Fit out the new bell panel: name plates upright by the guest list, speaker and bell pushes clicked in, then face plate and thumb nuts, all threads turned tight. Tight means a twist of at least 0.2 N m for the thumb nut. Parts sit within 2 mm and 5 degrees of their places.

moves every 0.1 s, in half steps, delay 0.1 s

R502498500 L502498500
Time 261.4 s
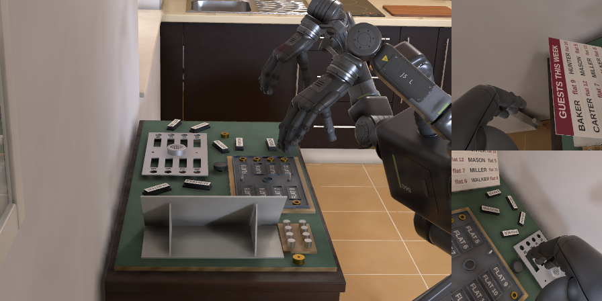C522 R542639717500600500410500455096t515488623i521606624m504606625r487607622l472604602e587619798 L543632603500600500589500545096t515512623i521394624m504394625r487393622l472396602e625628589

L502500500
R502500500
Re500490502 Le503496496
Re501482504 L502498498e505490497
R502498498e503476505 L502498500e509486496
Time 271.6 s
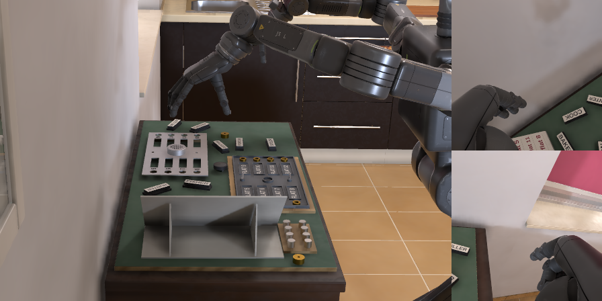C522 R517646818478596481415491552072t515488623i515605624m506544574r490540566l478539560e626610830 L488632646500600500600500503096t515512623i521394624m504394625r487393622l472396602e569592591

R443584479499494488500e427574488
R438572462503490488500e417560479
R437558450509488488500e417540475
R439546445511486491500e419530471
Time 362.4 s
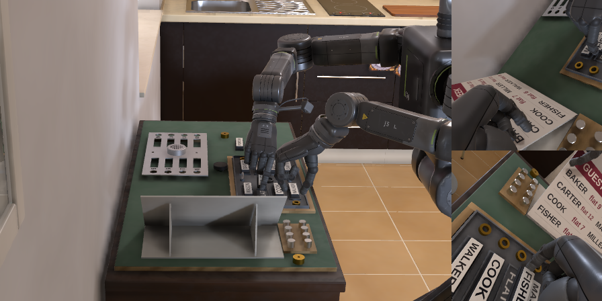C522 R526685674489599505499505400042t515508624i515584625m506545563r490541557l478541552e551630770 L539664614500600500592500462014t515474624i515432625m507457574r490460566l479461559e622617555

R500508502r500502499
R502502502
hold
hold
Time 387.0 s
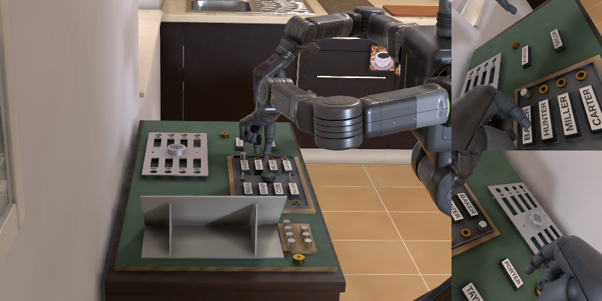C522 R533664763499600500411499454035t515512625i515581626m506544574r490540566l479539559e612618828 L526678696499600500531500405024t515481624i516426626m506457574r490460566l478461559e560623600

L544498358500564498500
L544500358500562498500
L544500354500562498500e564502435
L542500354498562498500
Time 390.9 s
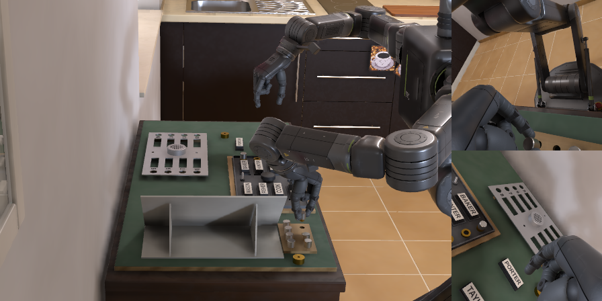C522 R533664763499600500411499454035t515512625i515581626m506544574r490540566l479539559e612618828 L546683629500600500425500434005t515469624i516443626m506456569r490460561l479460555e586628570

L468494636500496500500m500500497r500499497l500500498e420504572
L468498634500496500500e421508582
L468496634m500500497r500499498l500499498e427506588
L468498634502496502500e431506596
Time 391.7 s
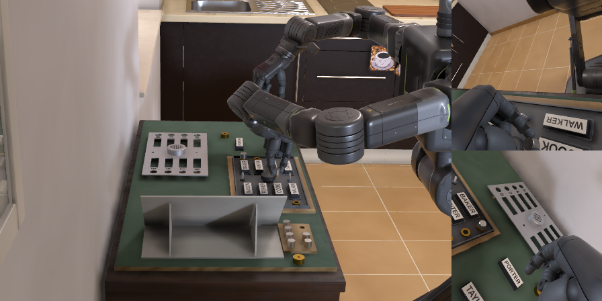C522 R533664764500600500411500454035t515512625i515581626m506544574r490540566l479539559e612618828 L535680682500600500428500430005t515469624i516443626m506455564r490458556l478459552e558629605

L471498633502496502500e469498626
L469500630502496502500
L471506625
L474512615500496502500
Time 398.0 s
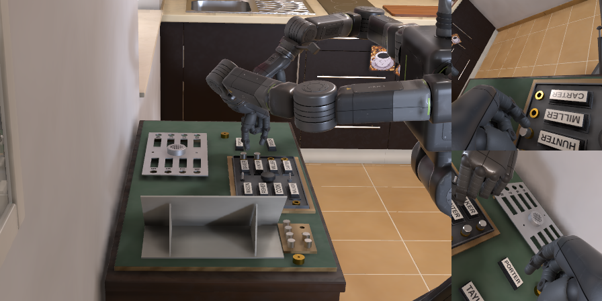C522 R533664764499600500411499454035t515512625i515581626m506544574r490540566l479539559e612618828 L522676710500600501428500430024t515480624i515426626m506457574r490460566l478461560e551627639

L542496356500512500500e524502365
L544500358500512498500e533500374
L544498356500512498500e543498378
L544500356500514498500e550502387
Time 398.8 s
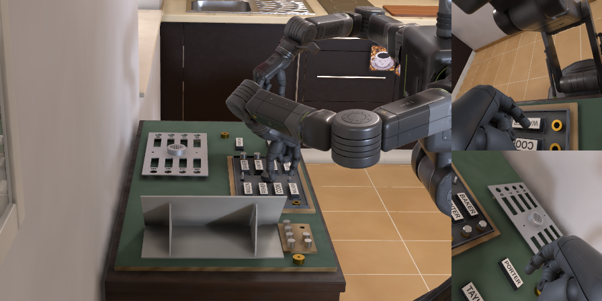C522 R533664764499600500411499454035t515512625i515581626m506544574r490540566l479539559e612618828 L537675655499600501418500443024t515480624i515426626m506457574r490460566l478461560e565626590

L542502356500514500500
L542506358500514500500
L537524370498512498500
L532542388498512498500
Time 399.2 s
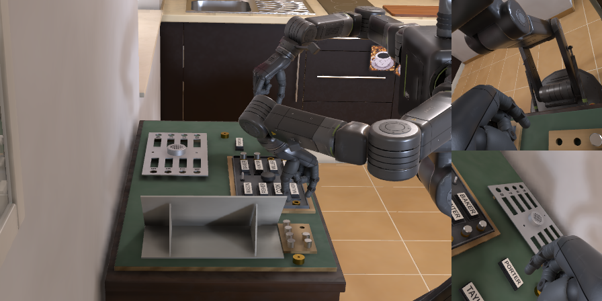C522 R533664763500600500411499454035t515512625i515581626m506544574r490540566l479539559e612618828 L544676627499600501413500451024t515480624i515426626m506457574r490460566l478461560e580625574

L522552425
L510548465500506500500e517508491
L503534490
L500520498
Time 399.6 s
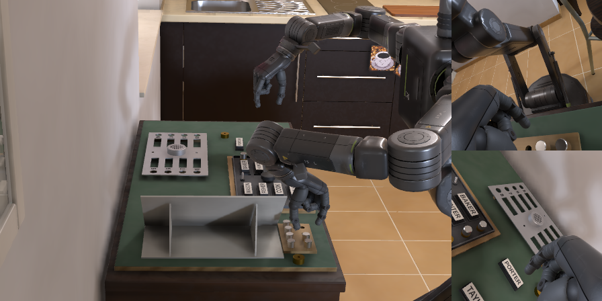C522 R533664763499600500411499454035t515512625i515581626m506544574r490540566l479539559e612618828 L548685614500600501411500455024t515480624i515426626m506457574r490460566l478461560e588628568

hold
hold
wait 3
L500500502
hold
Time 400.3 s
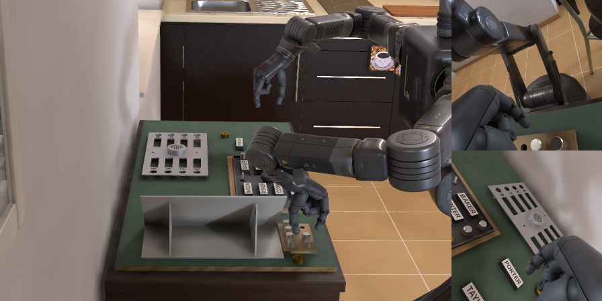C522 R533664763499600500411499454035t515512625i515581626m506544574r490540566l479539559e612618828 L548687614500600501411500455024t515480624i515426626m506457574r490460566l478461560e588628568

L500500502
hold
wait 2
L502510498498500500500t500496500i500506500
L504520498
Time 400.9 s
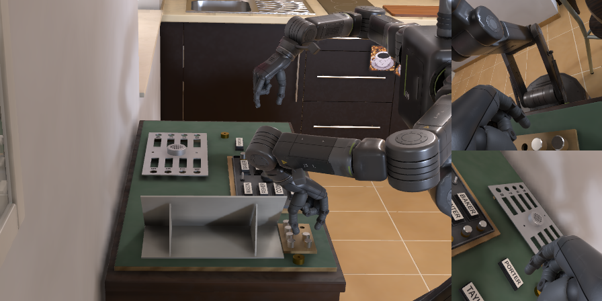C522 R533664763499600500411499454035t515512625i515581626m506544574r490540566l479539559e612618828 L548687614500600501411500455024t515480624i515426626m506457574r490460566l478461560e588628569

L504522498t500496500i500506500
L502514498t500496500i500506500
Li500506500
L500502500t500496500i500506500
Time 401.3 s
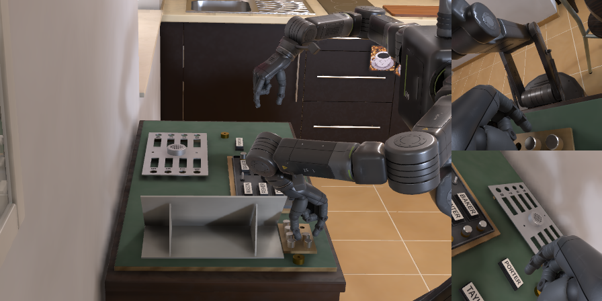C522 R533664763499600500411499454035t515512625i515581626m506544574r490540566l479539559e612618828 L548691614500600500411500455017t515476624i515433626m506457574r490460566l478461560e588629569

Lt500496500i501506500
Lt500496500i501506500
Lt500496500i501506500
Lt500496500i501506500
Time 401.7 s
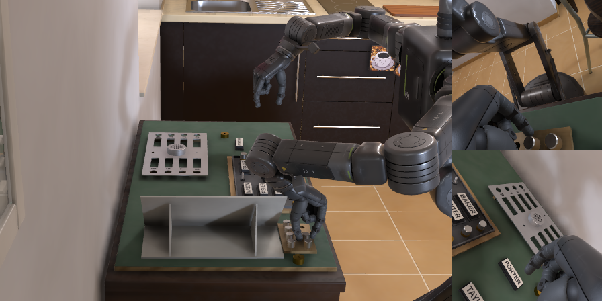C522 R533664763499600500411499454035t515512625i515581626m506544574r490540566l479539559e612618828 L548691614500600500411500455008t515472624i516440626m506457574r490460566l478461560e588630569

Lt499500500i500502499
L502496498t500496499i500506498m500500499
L500480500t501491497i501510496m500500497r500500497l501500497
L500462508t501489497i501511496
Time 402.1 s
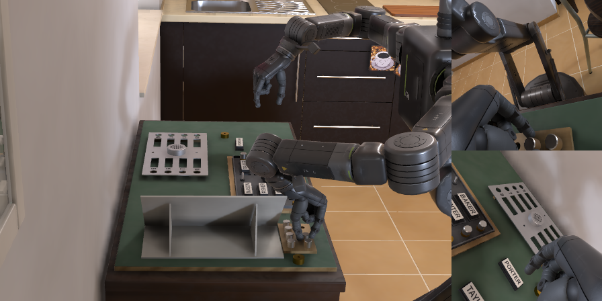C522 R533664763499600500411499454035t515512625i515581626m506544574r490540566l479539559e612618828 L548691614500600500411500455007t515471625i516442626m506457574r490460566l478461560e588630569

L493448546500498500500t501488497i502512496m500500497r500500497
L489446586500494500500m500500497r500500497l501500497
L483460621500492500500m500500497e440494543
L480480637500492500500m500500497r500500497e431502556
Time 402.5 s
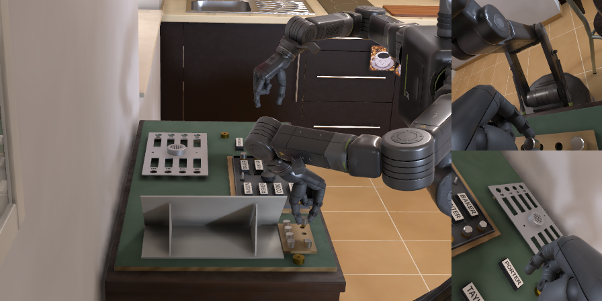C522 R533664763499600500411499454035t515512625i515581626m506544574r490540566l479539559e612618828 L547684619500600500411500454005t515470624i516443626m506457571r490460563l479461557e585628571

L480496643500492500500t501488497m500500497r500500497l500500498e426506568
L480500643500492500500m500500497l500500498e428508576
L482500643500492500500m500500497r500499497l500499498e429512586
L480498645502492502500e433510592
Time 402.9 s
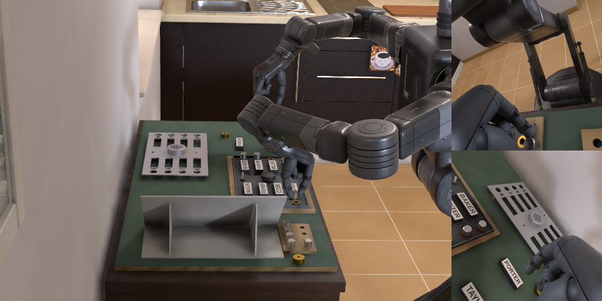C522 R533664764499600500411499454035t515512625i515581626m506544574r490540566l479539559e612618828 L544681650500600499414500449005t515470624i516443626m506456567r490460559l479461553e571629584

L482498643502492502500m500500497l500499499e441508597
L480498643502492502500e444504605
L480498643502492500500m500499498r499499499l500499499e452504613
L480500641502492500500e459504618
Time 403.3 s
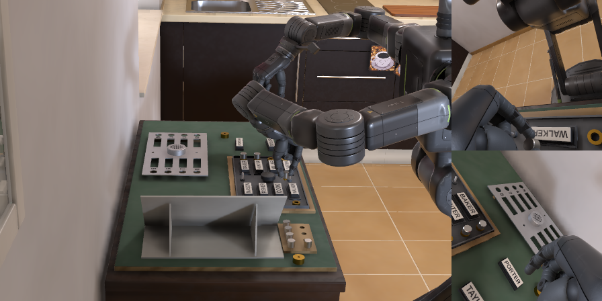C522 R533664764500600500411499454035t515512625i515581626m506544574r490540566l479539559e612618828 L540680679500600499417500445005t515470624i516443626m507456564r490459557l479460552e558630604

L482500641502490502500e467502624
L482502639500492502500r500498499e479500627
L482504637500492502500e486498637
L483512623502492502500e497502628
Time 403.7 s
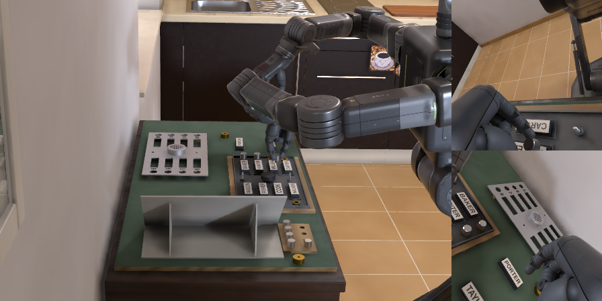C522 R533664764500600500411500454035t515512625i515581626m506544574r490540566l479539559e612618828 L537681704500600499420500440005t515470624i516443626m507455563r490459556l478459551e552630629

L487522589502494502500
L493528552502496502500
L497524518
L498516502
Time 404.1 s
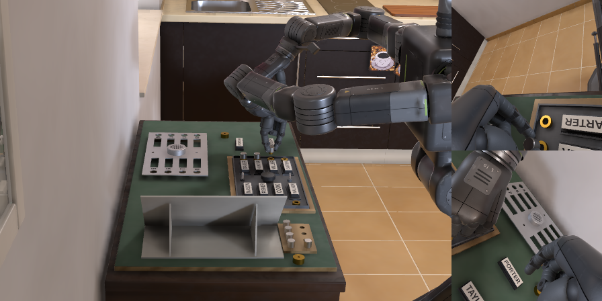C522 R533664764500600500411499454035t515512625i515581626m506544574r490540566l479539559e612618828 L535685727500600499423500437005t515470624i516443626m507455563r490457556l478459551e553632649

hold
hold
L502498498
hold
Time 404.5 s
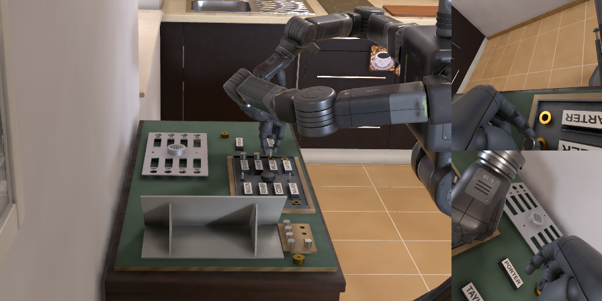C522 R533664763500600500411499454035t515512625i515581626m506544574r490540566l479539559e612618828 L534687727500600500423500436005t515470624i516443626m507455563r490457556l478459551e553633650

hold
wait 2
L504498496
hold
hold
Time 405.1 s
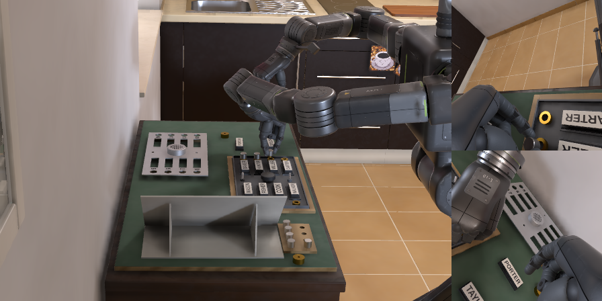C522 R533664764500600500411499454035t515512625i515581626m506544574r490540566l479539559e612618828 L534687727500600500423500437005t515470624i516443626m507455563r490457556l478459551e553633650

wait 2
L504498498
L506500498500500502500
L506504498
L504506498
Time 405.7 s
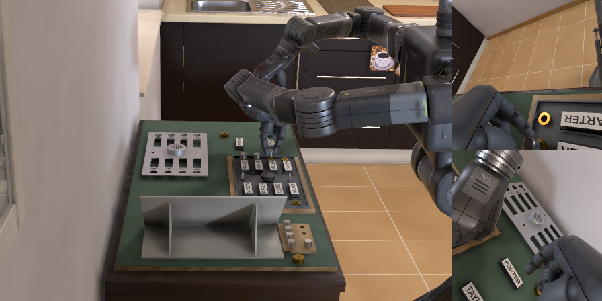C522 R533664764500600500411499454035t515512625i515581626m506544574r490540566l479539559e612618828 L535687727499600500423499436005t515470624i516443626m507455563r490457556l478459551e553633649

L502508498
L502506498
hold
hold
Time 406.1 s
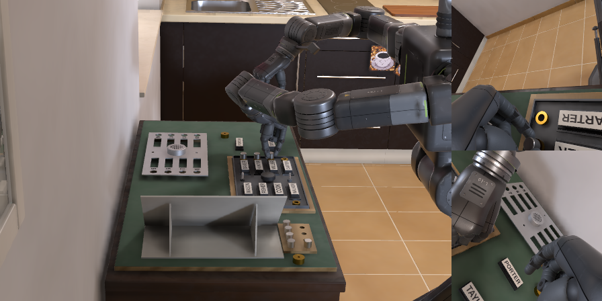C522 R533664764500600500411499454035t515512625i515581626m506544574r490540566l479539559e612618828 L535689727499600500423499436005t515470624i516443626m507455563r490457556l478459551e553634649

Lt501491498i501509497
Lt500497499i500503499
Lt500501500i500499500
Lt500501500i500499500
Lt500502500i500498500
Lt500502500i499498500
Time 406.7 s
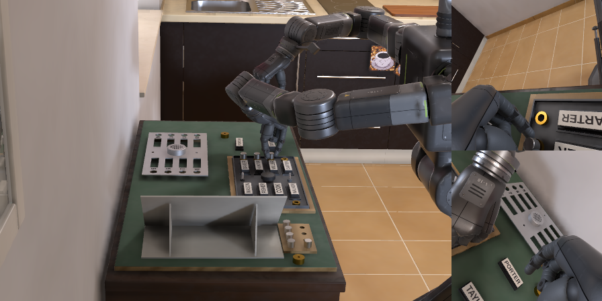C522 R533664764500600500411499454035t515512625i515581626m506544574r490540566l479539559e612618828 L535689727499600500423499437008t515472624i516441626m507455563r490457556l478459551e553634649

Lt500506500i499493500m500500502r500501501l500501501
Lt500510500i499487500r500501502l501502503
Lt500509500i499486500m500501507r500502506l500502505
Lt500505500m500501504r500501504
Lt500501500m500501508
